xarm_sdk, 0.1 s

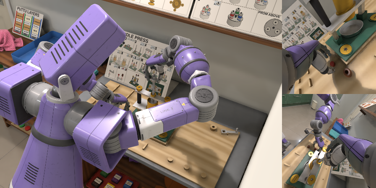R 487 -104 312, 0 0 -100, 0 100 0, 30, tips 15 25 124, 24 69 126, 6 69 126, -10 40 66. L 448 57 49, 0 -1 -100, -96 28 0, 45, tips 15 -17 124, 24 -76 125, 6 -77 125, -10 -40 66. Base. Camera -414 -585 1100, 65 39 -65, 52 -85 1
right.set_servo_cartesian([487.5, -103.8, 312.3, 180.0, 0.2, 180.0])
right.set_gripper_position(262)
right.move_thumb(15.1, 24.5, 124.4)
right.move_index(24.2, 68.8, 125.6)
right.move_middle(6.3, 69.3, 125.6)
right.move_ring(-9.8, 40.1, 66.1)
left.set_servo_cartesian([447.7, 57.0, 49.5, -180.0, -0.3, -106.3])
left.set_gripper_position(394)
left.move_thumb(15.3, -16.8, 124.3)
left.move_index(23.9, -75.8, 125.1)
left.move_middle(6.5, -76.8, 125.5)
left.move_ring(-9.8, -40.1, 66.3)
base.move(0.0, 0.0, 0.0)

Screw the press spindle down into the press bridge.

right.set_servo_cartesian([487.7, -103.6, 312.2, 180.0, 0.2, 179.9])
right.set_gripper_position(179)
right.move_thumb(15.1, 29.5, 124.4)
right.move_index(23.2, 62.8, 125.6)
right.move_middle(6.3, 63.3, 125.6)
right.move_ring(-9.8, 40.0, 66.2)
left.set_servo_cartesian([447.6, 57.3, 49.3, -180.0, -0.3, -106.3])
left.move_thumb(16.1, -16.2, 124.4)
left.move_index(23.6, -75.4, 125.1)
left.move_ring(-9.8, -39.8, 66.2)
